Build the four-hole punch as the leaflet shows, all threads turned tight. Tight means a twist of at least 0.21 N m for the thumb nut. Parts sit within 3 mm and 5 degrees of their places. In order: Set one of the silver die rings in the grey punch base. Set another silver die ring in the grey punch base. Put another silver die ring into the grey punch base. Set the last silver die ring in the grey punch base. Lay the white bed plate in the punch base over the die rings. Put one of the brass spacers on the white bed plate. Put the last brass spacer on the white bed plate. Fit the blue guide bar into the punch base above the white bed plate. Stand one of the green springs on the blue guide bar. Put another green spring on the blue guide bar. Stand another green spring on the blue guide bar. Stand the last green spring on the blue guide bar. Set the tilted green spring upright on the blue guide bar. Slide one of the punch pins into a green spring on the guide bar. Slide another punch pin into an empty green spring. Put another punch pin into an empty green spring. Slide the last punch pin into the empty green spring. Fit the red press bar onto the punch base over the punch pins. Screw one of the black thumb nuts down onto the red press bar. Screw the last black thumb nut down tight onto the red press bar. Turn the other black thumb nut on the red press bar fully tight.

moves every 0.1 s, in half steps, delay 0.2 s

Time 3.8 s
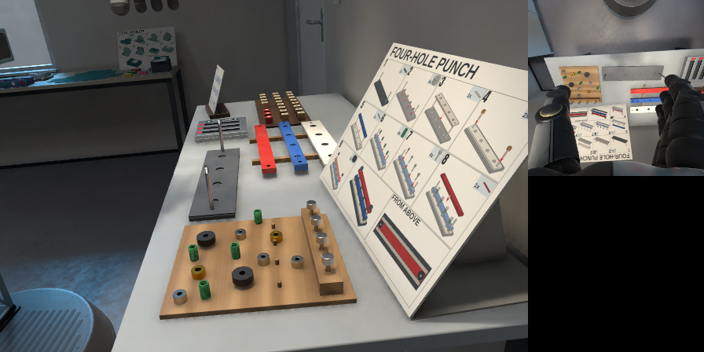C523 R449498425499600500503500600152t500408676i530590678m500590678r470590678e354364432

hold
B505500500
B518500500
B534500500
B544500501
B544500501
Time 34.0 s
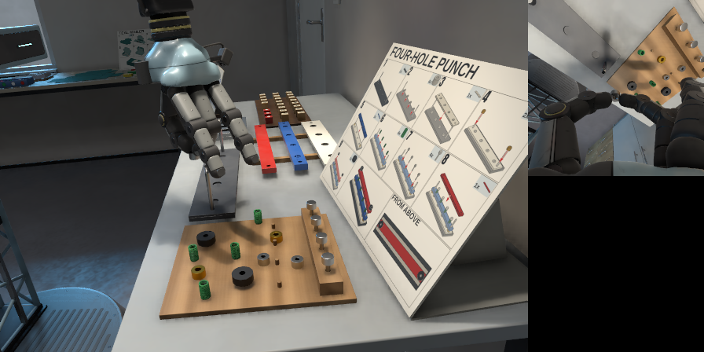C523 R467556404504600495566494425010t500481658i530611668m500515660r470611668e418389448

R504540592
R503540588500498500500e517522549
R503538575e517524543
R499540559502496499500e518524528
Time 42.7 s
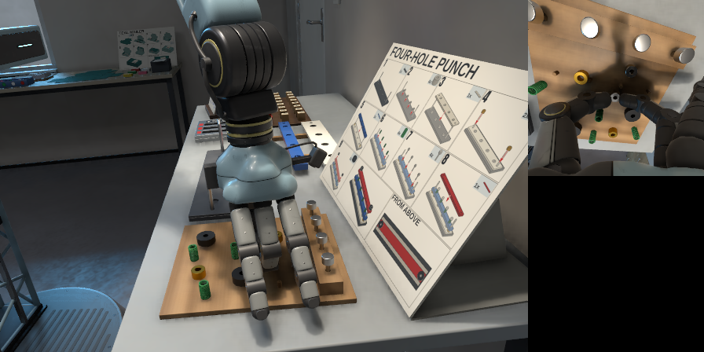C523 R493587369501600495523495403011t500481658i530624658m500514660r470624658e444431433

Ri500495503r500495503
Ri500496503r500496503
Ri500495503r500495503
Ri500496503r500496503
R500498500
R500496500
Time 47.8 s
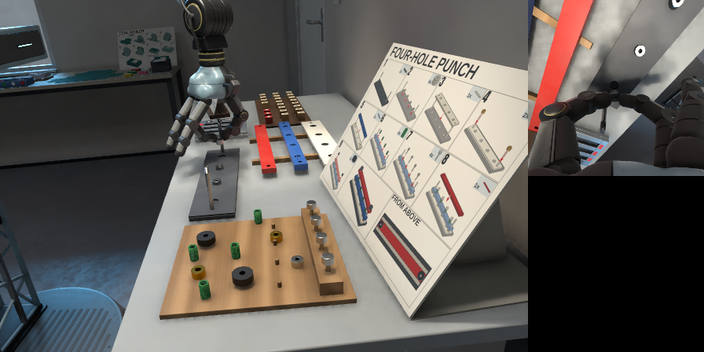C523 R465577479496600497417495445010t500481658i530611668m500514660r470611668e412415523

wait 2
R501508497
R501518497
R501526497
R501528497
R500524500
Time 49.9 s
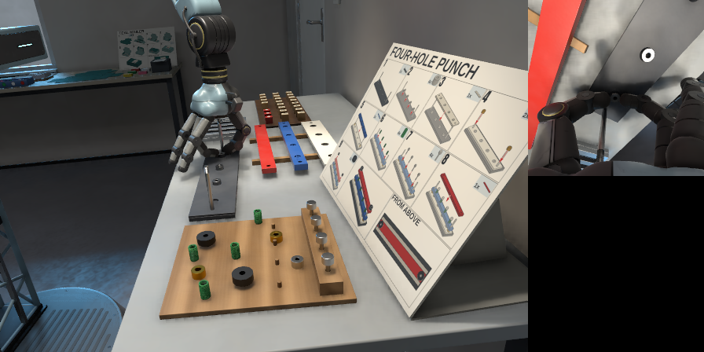C523 R466586478496600497417495445016t500478658i530611668m500517660r470611668e418421522

Ri500509493r500509493
Ri500505496r500505496
Ri500502498r500502498
hold
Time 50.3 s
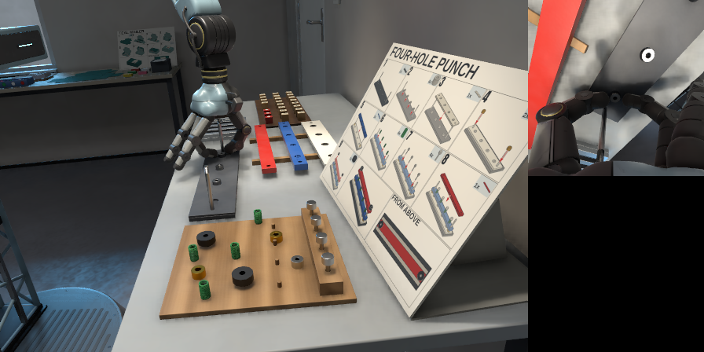C523 R466586478496600497417495445020t500477658i530623659m500521660r470623659e418421522

hold
R500486500i500503497r500503497
R501470497
R506452481500496500500
R512440460500490500500i500504496r500504496e489464480
R523440431500482500500e504466463
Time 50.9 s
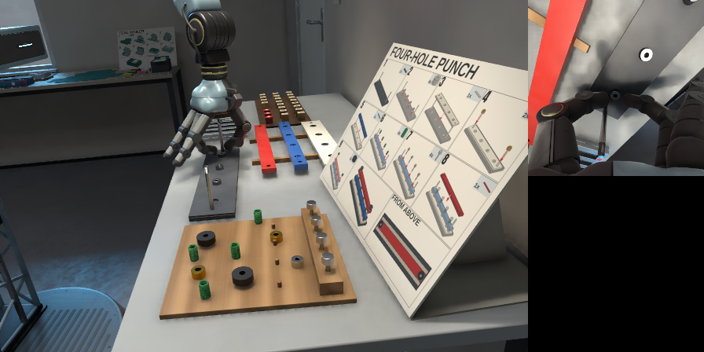C523 R466583478496600497417495445020t500477658i530622659m500521660r470622660e416419522

R531450411500476500500e519474445
R536456401500474500500
R535458399500474500500
R533456400500474500500
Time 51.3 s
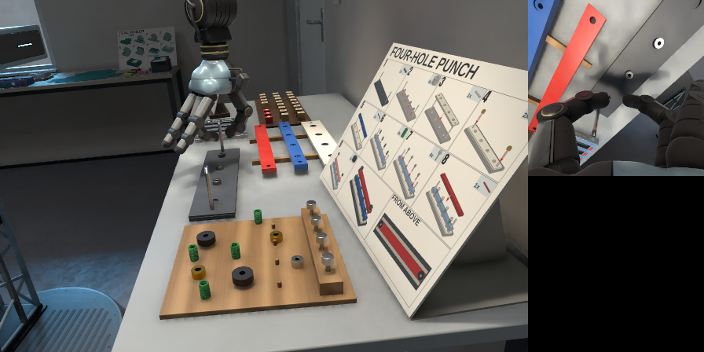C523 R470571465496600497424495435020t500477658i530622659m500521660r470622659e417412514

R533460400498474501500
R535466399498472501500
R535474399500472500500e528498435
R536482395500472500500
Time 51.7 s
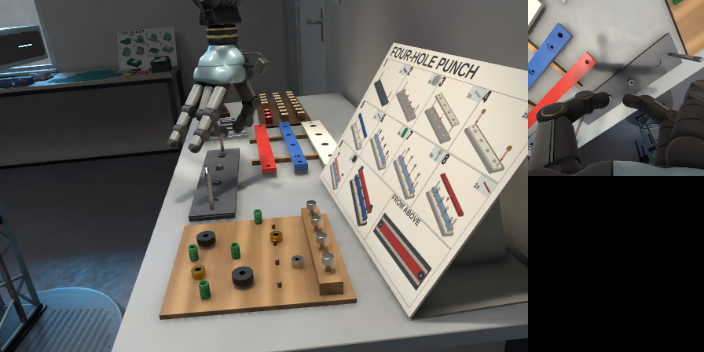C523 R478562443497600496439495421020t500477658i530622659m500521660r470622659e422407499

R536490395500472500500
R536498395499472498500
R538506394499474498500
R538516394499474498500
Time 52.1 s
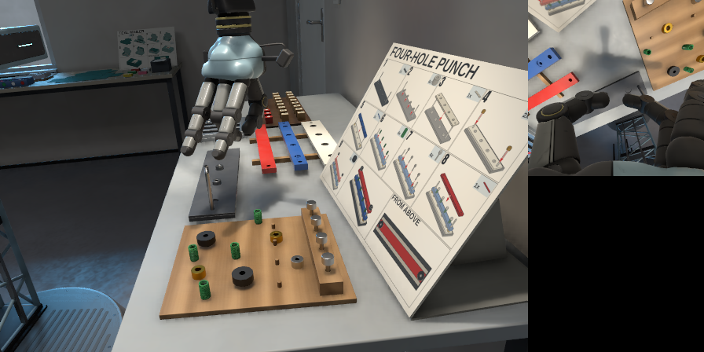C523 R486558421497600496457495410020t500477658i530622659m500521660r470622659e429408483

R536524395499472498500
R534528395499472498500e534542421
R533532400499474498500e533550423
R534536402497474499500e528550421
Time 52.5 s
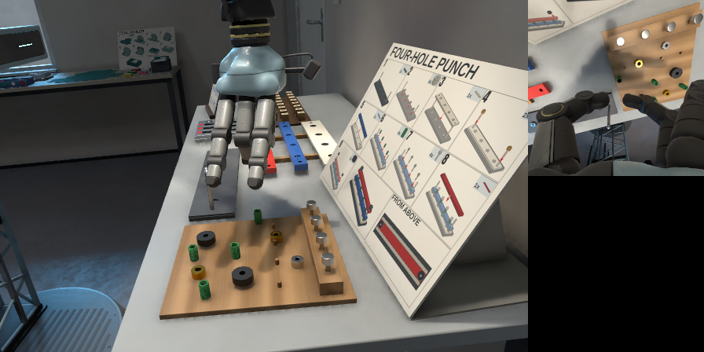C523 R494561398499600495477495403020t500477658i530622659m500521660r470622659e437414465

R533534404497476499500
R528532416499478498500
R523534431499482498500
R515538459499490498500
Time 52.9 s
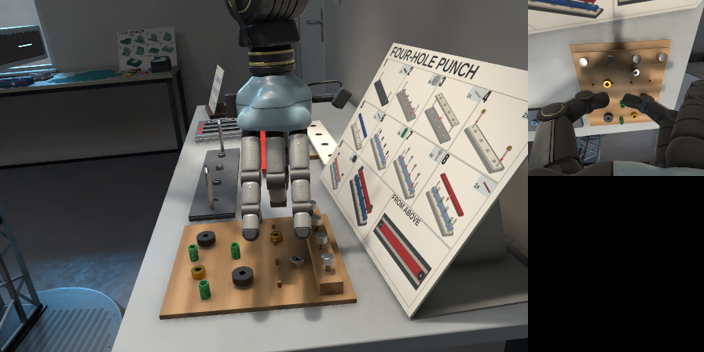C523 R502569374499600495499495400020t500477658i530622659m500521660r470622659e444427444

R507542483499496498500
R501534497
R500520500
R501508502
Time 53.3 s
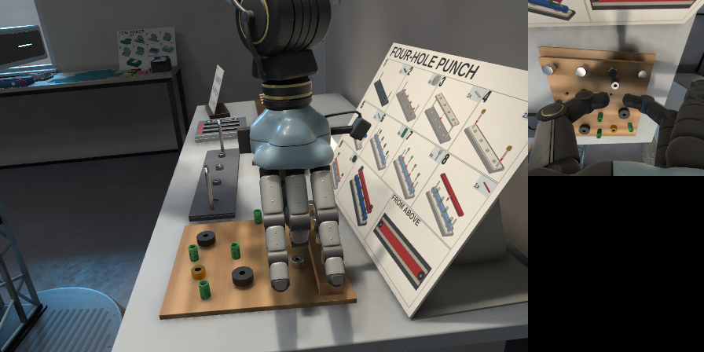C523 R505577367500600495506495400020t500477658i530622659m500521660r470622659e446434437

hold
hold
hold
hold
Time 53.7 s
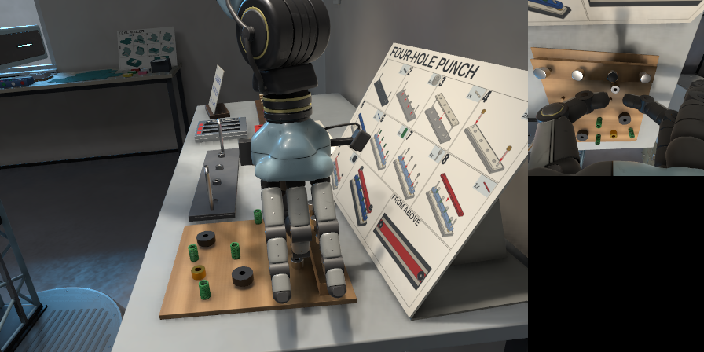C523 R505579367500600495506495400020t500477658i530622659m500521660r470622659e447435437

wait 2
R499512498
R501524496
R501530496
R499526498
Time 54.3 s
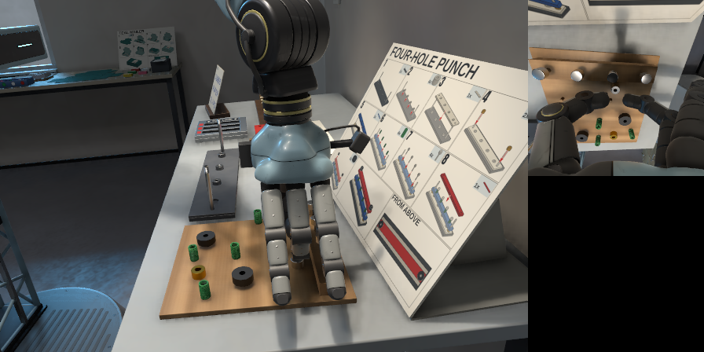C523 R505581366500600495506495400020t500477658i530622659m500521660r470622659e447436437

R500520500
R500514500
R500508500
hold
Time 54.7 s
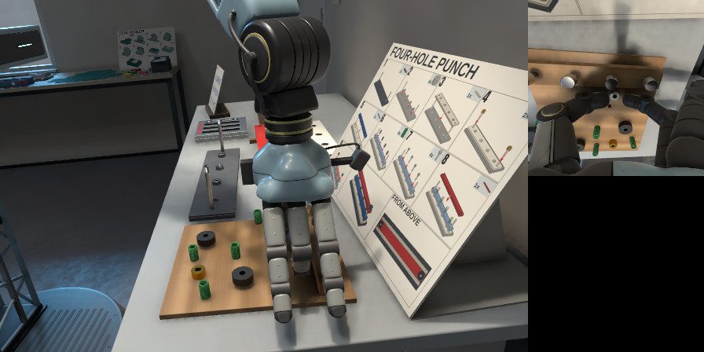C523 R505586366500600495506495400020t500477658i530622659m500521660r470622659e448440435

hold
Rt500502500i500503497m500498500r500503497
Rt500505500m500495500
Rm500495500
Rt500504500i500503497m500495500r500503497
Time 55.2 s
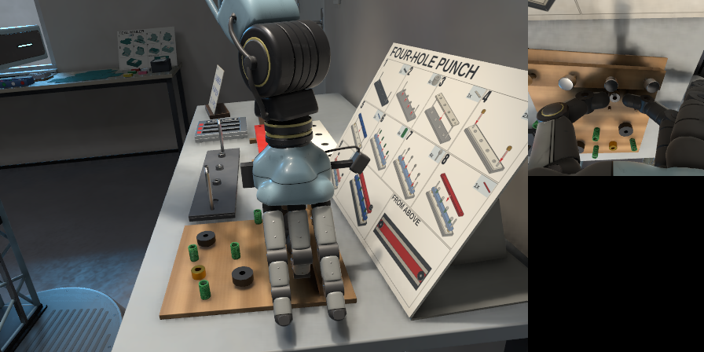C523 R505587366500600495506495400019t500478658i530622660m500520660r470622660e448440435

Rt500503500m500495500
Rt500499500m500498499
Rt500500499i500501499m500497498r500501499
Ri500499501r500499501
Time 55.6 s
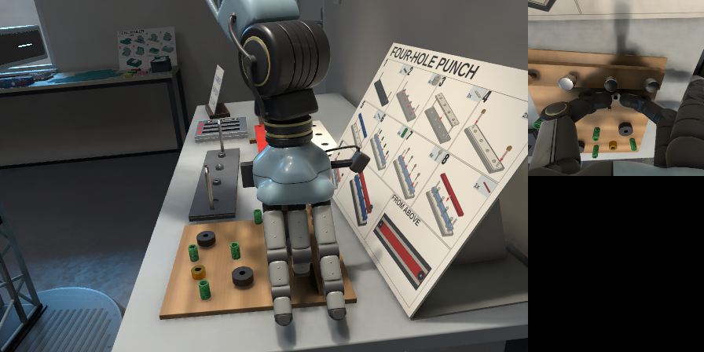C523 R505587366500600495506495400011t500482658i530621660m500516661r470621661e448440435

Rt500502499i500498502m500497499r500498501
Ri500498501r500498501
Ri500498501
R500500500i500499501r500494504
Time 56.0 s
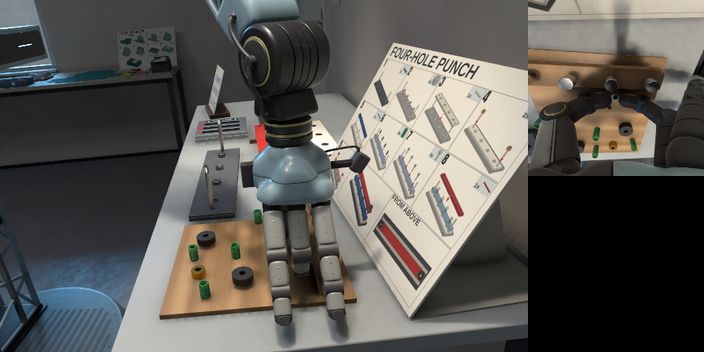C523 R505587366500600495506495400010t500481658i530619662m500515660r470618663e448440435

R500498500i500495504r500494505
R500496500
R500494500i500499501r500497502
R500494500i500501499r500500499
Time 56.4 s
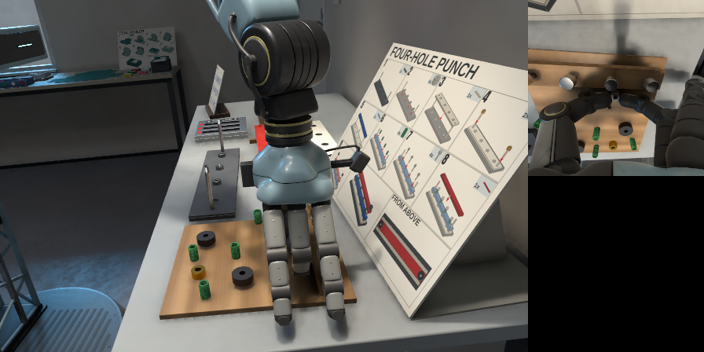C523 R505587366500600495506495400010t500481658i530615665m500515660r470613666e448440435

R500490500
R500486500i500501499r500499500
R500478500i500499501r500499501
R500472500
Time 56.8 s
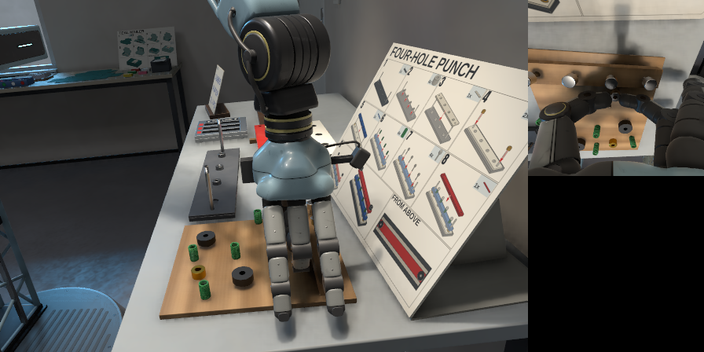C523 R505585366500600495506495400010t500481658i530614666m500515660r470612667e448439435

R500474500
R498484501i500502498e499494509
R498494501
hold
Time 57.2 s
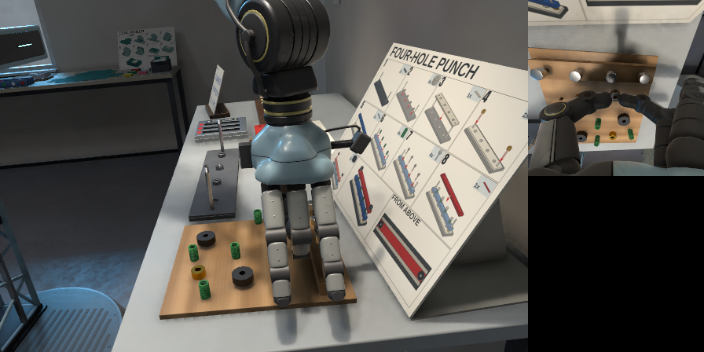C523 R505580366501600495506495400010t500481658i530614666m500515660r470611668e446436436

Ri500498501
Ri500496503
R500498500i500495503
R499488503500498500500
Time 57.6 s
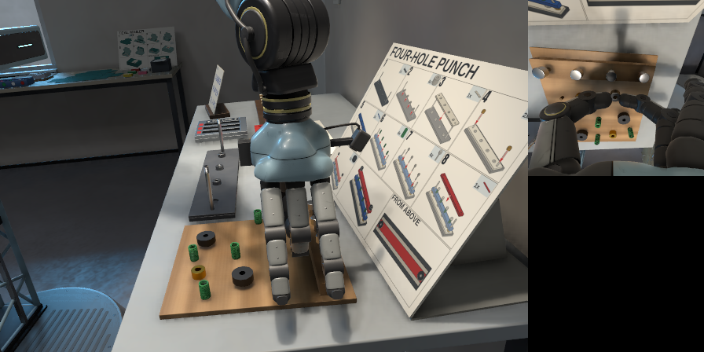C523 R505579366500600495506495400010t500481658i530614666m500515660r470610668e447436437

R496474506500494500500
R482460527500480500500
R466452550500462500500
R454446569500450500500
